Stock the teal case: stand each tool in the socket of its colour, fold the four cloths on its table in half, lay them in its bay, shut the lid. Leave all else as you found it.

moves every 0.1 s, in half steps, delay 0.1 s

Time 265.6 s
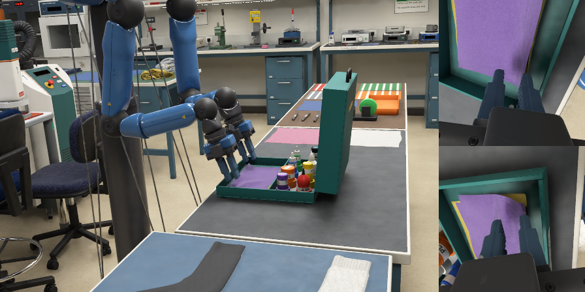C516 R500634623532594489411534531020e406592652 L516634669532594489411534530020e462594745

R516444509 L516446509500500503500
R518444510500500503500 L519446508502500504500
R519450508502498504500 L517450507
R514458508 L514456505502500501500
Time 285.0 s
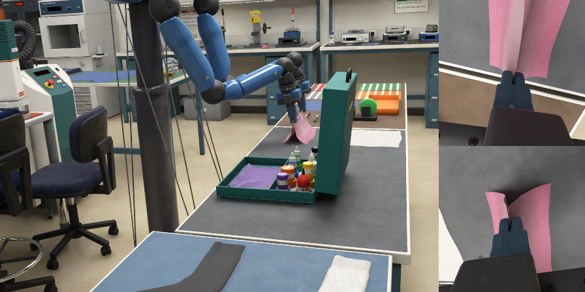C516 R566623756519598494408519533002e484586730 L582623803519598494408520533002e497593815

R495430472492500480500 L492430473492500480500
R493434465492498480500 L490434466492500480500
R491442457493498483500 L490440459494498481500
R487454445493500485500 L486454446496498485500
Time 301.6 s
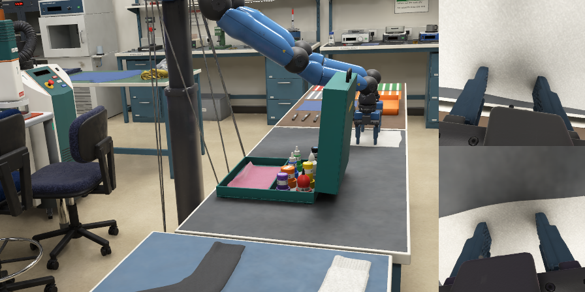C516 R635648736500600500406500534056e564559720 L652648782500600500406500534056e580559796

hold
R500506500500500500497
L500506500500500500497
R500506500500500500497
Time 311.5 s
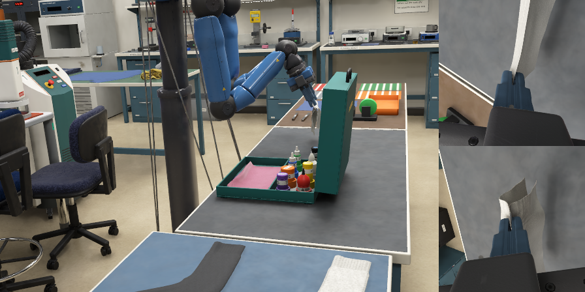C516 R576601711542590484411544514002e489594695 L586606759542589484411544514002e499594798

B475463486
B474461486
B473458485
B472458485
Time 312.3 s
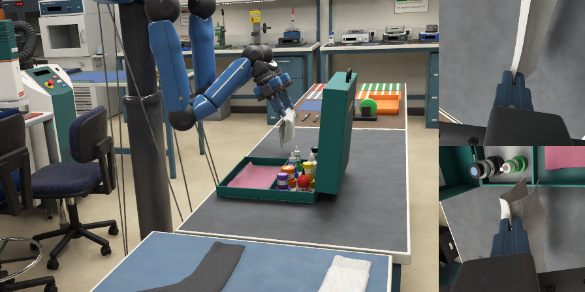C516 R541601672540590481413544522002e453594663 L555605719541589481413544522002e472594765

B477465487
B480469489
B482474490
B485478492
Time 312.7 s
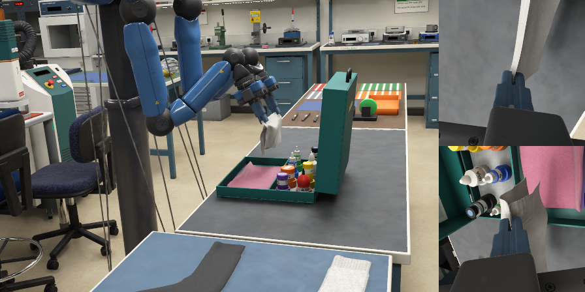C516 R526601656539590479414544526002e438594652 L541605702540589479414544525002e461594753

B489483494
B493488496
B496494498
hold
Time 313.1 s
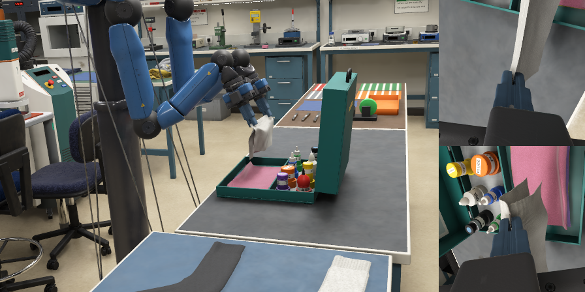C516 R518601650539589479414544527002e432594647 L534605695540589479415545527002e456594749

hold
hold
hold
hold
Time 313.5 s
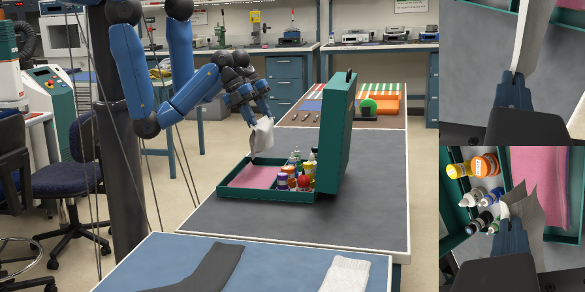C516 R519601650539590478414544527002e432594648 L535606696539589478414544526002e457594749

hold
hold
hold
hold
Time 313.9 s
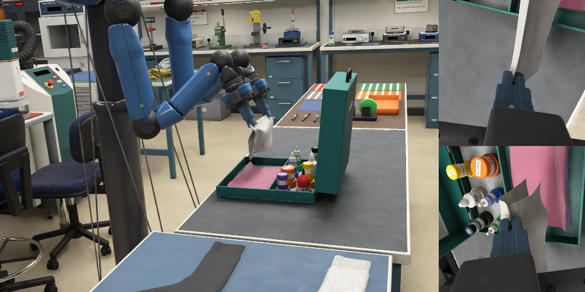C516 R519601650539590478414544527002e432594648 L535605696540589478414544527002e457594749

hold
hold
hold
hold
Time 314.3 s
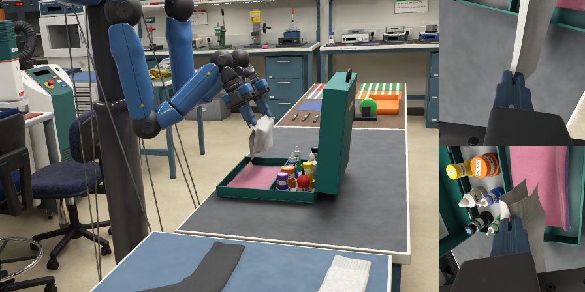C516 R519601650539590478414544527002e432594648 L535606696540589478414544526002e457594749

hold
R500500486 L502498487
R501502471503500500500 L502496472502500501500
R502502460 L503496461504500501500
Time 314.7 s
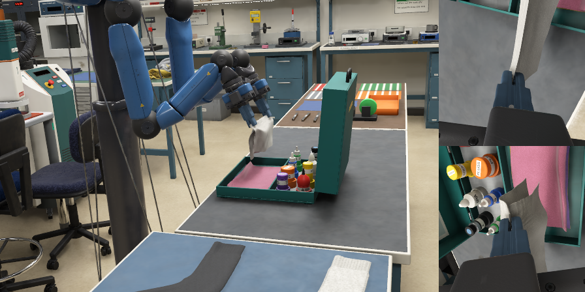C516 R519601648539590479414544527002e431594647 L535605694539589478414544527002e459594747

R504502449503500500500 L502496452504500501500
R505504440504498501500 L503496443504500501500
R504504435504498501500 L503496436504498501500
R506504426504500501500 L505494427504498501500
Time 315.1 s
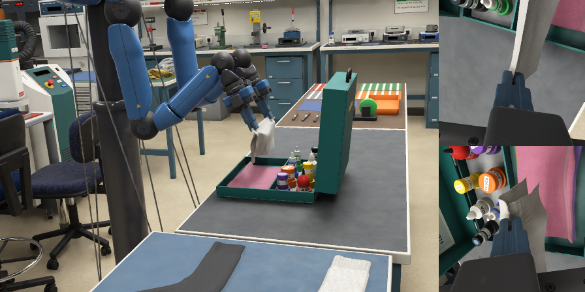C516 R520602636539590483414543528002e431594645 L536605683539590482414543528002e466594740

R506504421504500501500 L505494423504500501500
R506506421504500501500 L505498423506500502500
R508512430503500502500 L507504431506498502500
R508526450502500504500 L510520451505500503500
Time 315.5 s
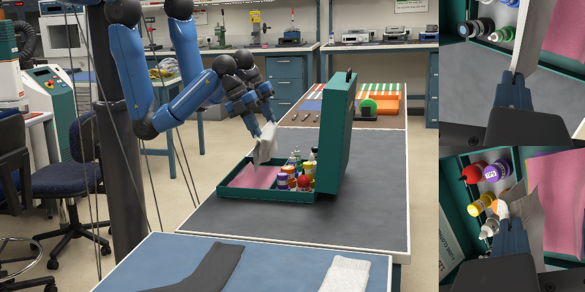C516 R521604620539591487413541529002e434594643 L537604666538591486413541529002e473591727

R511538471502500504500 L512534472502500504500
R512536486500500503500 L511536488500500503500
R511528495500500503500 L511530495
R511522498 L511524498
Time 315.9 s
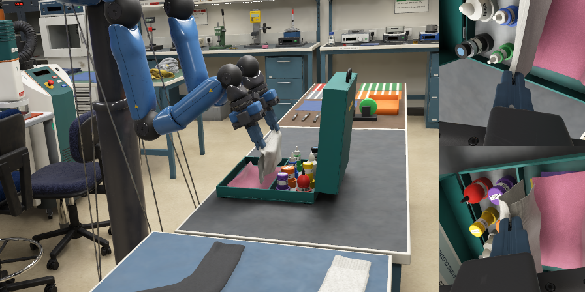C516 R523611613536593488412538529002e435594642 L539611660536593488412538529002e475590725

R510520497 L511522498502500501500
R501520498 L502522501
R489522502 L489520505
R478522507 L477522508
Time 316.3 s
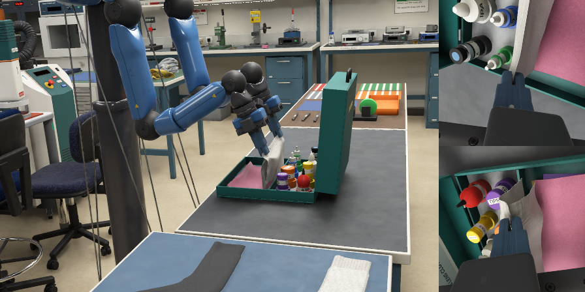C516 R525616613536593489412537529002e433594643 L540616660535593489412537530002e474590726

R469522510 L471522509
R468524511499500502500 L469524513499500502500
R469524510500500503500 L470524511500500503500
R471524509 L471526509
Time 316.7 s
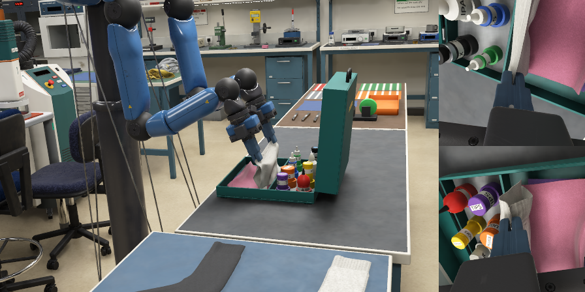C516 R518621615535593489412537529002e425594645 L534621662535593488412537529002e469592731

R473526508 L471528509
R471528509500502503500 L471528509
R471528509 L470528511500500503500
R471528509 L473528510
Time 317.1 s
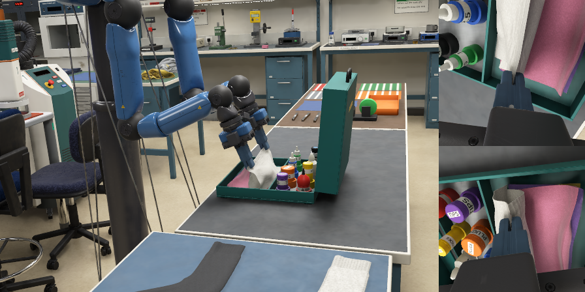C516 R512627617534594489411535530002e418594647 L528627664534593489412536530002e465593736

R473530508500500503500 L473528510
R474530506 L474528509502500501500
R473528508 L474530509502500504500
R474528509500500503500 L474530509
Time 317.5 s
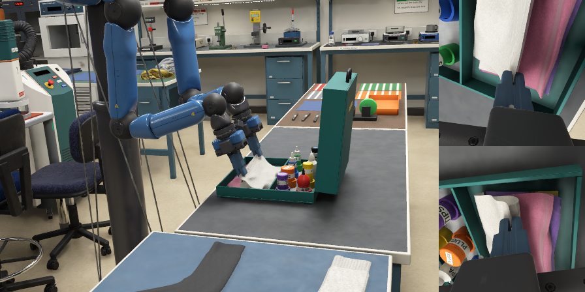C516 R506634619532594489411534530002e411594649 L522634666533594489411534530002e462594740

R475528507 L476528510
R481522506 L483522507
R488514504 L488514504502500501500
L493506503
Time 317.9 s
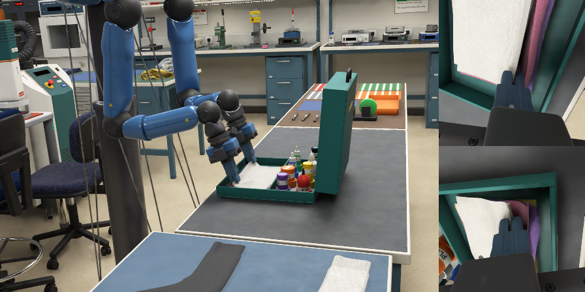C516 R501639621531594490411533530002e407593651 L517639667532594490411533530002e460594743

R498502499
hold
hold
hold
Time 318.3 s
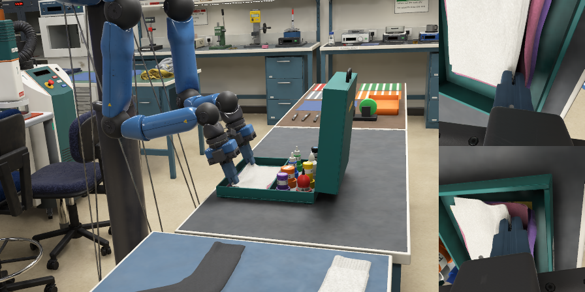C516 R501640621531594490411533530002e407593651 L516640667531595490410533530002e460594743

R500498500500500500518 L500500500500500500518
hold
hold
hold
R500500500
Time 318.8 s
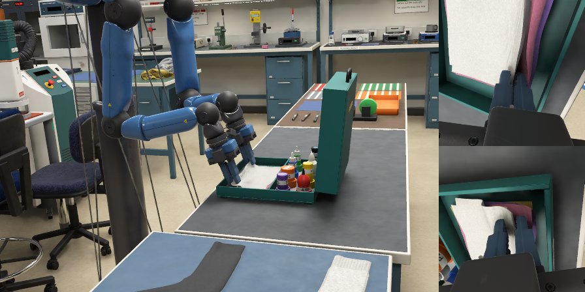C516 R501640621531594490411533530020e407593651 L517640667531595490410533530020e460594743

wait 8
R502500501
hold
R500500500
hold
hold
hold
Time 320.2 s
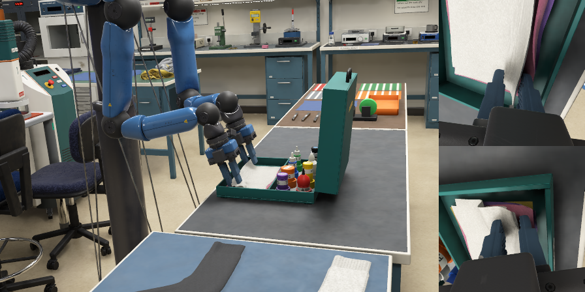C516 R501640621531594490411533530020e407593651 L517640667531595490410533530020e460594743

hold
R497492500 L499490502
R492482501 L495482504498500499500
R489472502498500499500 L492474504
R490466503 L490468503
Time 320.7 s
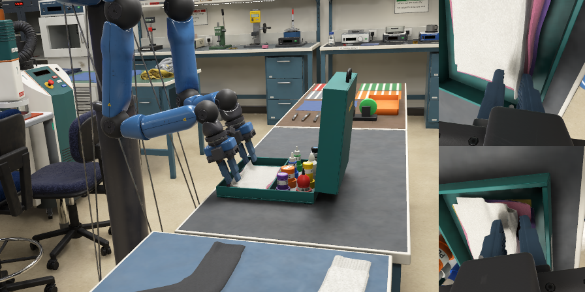C516 R500636621532594489411533530020e406592651 L516636668532594489411533530020e460594744

R493464503 L493462503
R496464502 L497462500500500497500
R499468502 L500468500
R502474501 L500476500500500500500
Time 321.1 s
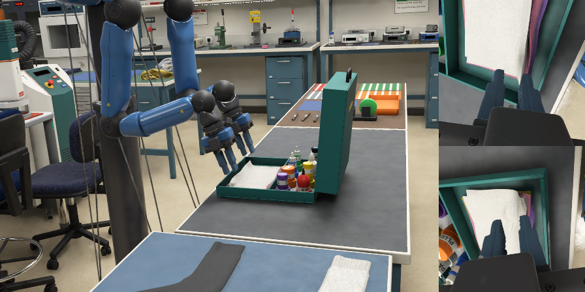C516 R499629622532594489411534530020e406593651 L515629668533594489411535530020e460594743

R502486501 L499486502
R500496500
hold
L500500500
R500498500 L500498500
R500490500e499490502 L500490500e501492498
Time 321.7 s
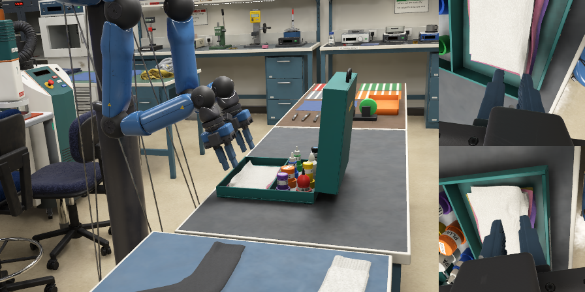C516 R499627622532594489411534530020e406593651 L515627669533594489411534530020e460594743

R500476500e499476502 L500476500e501476498
R500462500e500464500 L500462500e501464498
R500452500e500460500 L500452500e502460497
R500448500e503460500 L500448500e502458497
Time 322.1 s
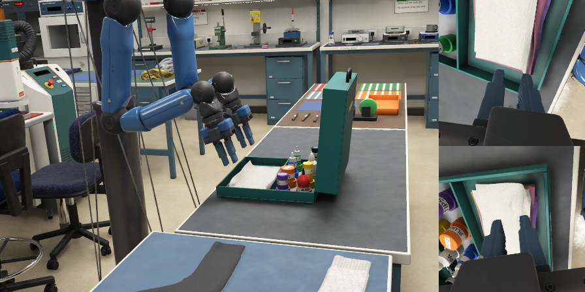C516 R499620622532594489411534530020e407586651 L515620669532594489411534530020e461587742

R500454500e500460500 L500454500e501458498
R500460500e497458500 L500462500e500458500
R500462500e497458500 L500462500e500458500
R500458500e499458502 L500458500e500458500
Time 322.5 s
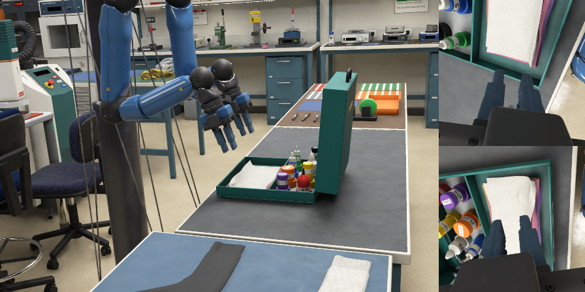C516 R499610622532594489411534530020e407577651 L515610668532594489411534530020e461578742

R500460500e497458500 L500460500e500458500
R500472500e494458501 L500472500e498460503
R500488500e494476501 L499488502e498476503
hold
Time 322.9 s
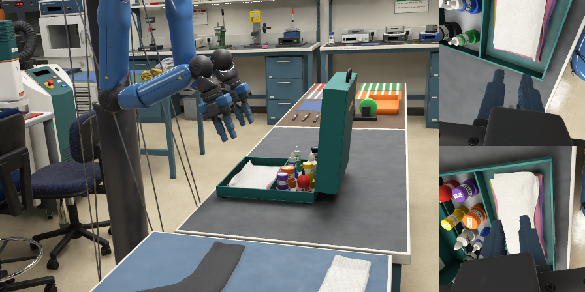C516 R499603622532594489411534530020e406569651 L515603668533594489411534530020e460570743

hold
hold
hold
R509490501500500497508 L503498507500500500508
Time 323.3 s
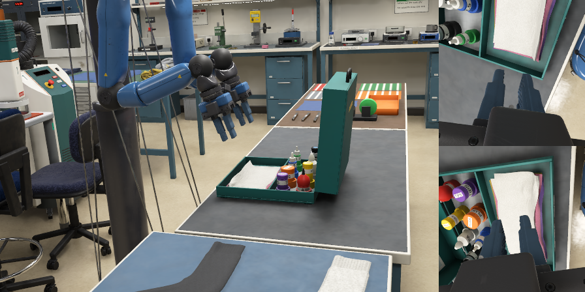C516 R499603622532594489411534530020e406569651 L515603669532594489411534530020e460571743

R519480501 L505498513
R529470501498500496500 L506500516
R539462500497500493500 L507500517
R549454500499500492500 L509500521
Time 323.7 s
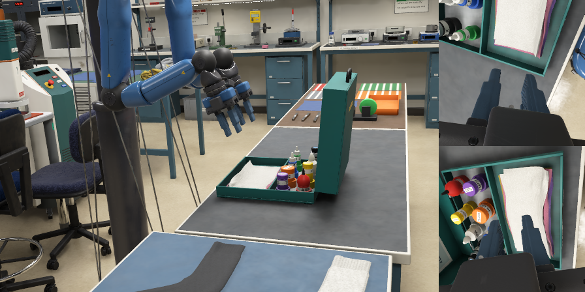C516 R505597622535593488412537529028e412570649 L516603672532594489411534530028e459571745

R556448500499500492500 L510502527
R563440500497500490500 L511502530
R568434501495500489500 L511500530
R569432499496500488500 L513500534
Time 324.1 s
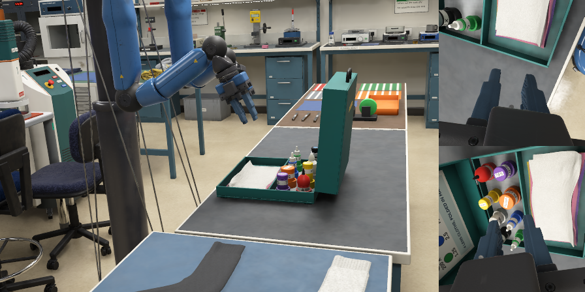C516 R519584622542590486415544528028e426571645 L518604678532594489411534530028e457571748

R569434499496500488500 L514502539
R570434501497500490500 L515502542
R570434501497500490500 L516502543
R573436500497500490500 L518502544
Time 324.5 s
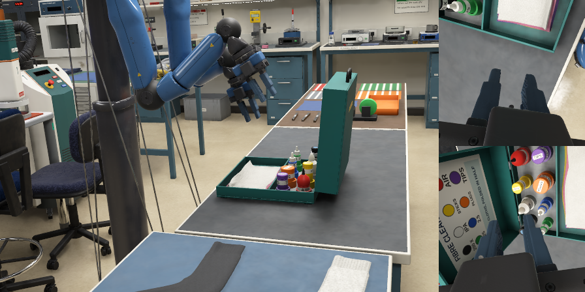C516 R534570622549586483419552527028e443568642 L522604687532594489411534530028e454570753

R575440501499500492500 L517502546
R576444500499500494500 L517502546
R579448499 L516502543
R580454500 L517500539
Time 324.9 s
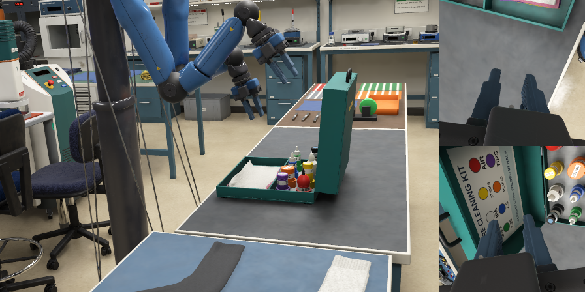C516 R551557621552583482421555527028e462562640 L526605697532594489411534530028e450570755

R583460500500500503500 L515500538
R583462500 L513502534
R582464499502500504500 L511502530
R577476495502500504500 L509500529
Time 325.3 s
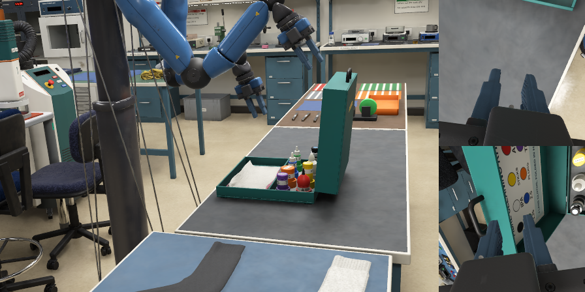C516 R570549621550585483419553527028e480551639 L529605704532594489411534530028e447570756

R569490492502500504500 L507500525
R557502491502500504500 L506500519
R546510491500500503500 L506500516
R535512493 L505500513
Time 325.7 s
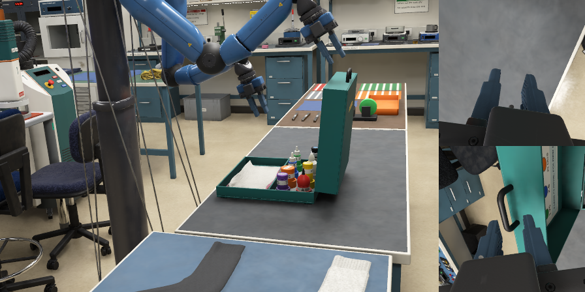C516 R583549619547587484418549528028e490542637 L531605709532594489411534530028e445569755

R523510494502498501500 L504500512
R511506498 L503500507
R503500500500500500500
hold
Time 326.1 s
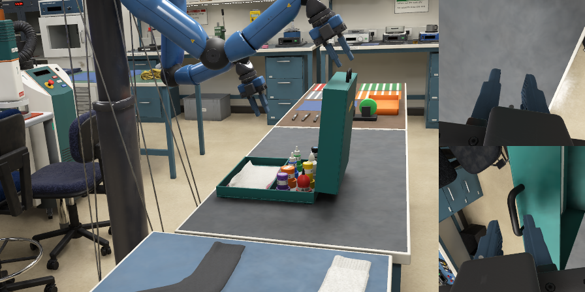C516 R587550619546587485417548528028e491540637 L531605710533594489411534530028e445569755

hold
R504510498
R510520497
R511528495
